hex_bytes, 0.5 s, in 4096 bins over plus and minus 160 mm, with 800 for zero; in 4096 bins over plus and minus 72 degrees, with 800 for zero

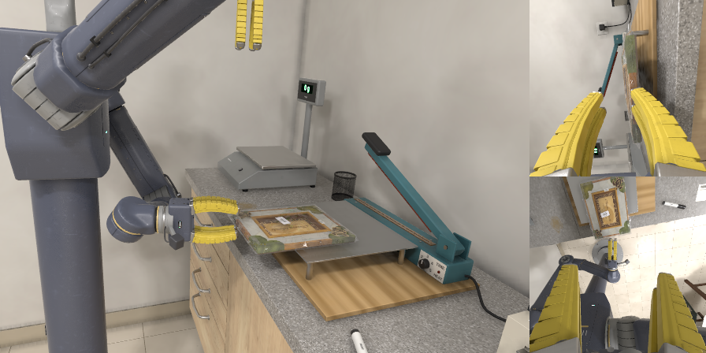R -37 -18 807, 0 100 0, 9 0 -100, 110. L -43 367 834, 99 1 17, -1 100 0, 43. Camera 479, 2 29 96, 100 -7 0

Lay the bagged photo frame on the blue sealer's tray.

80080180080080080000275C7E4B3774174E7E99E1
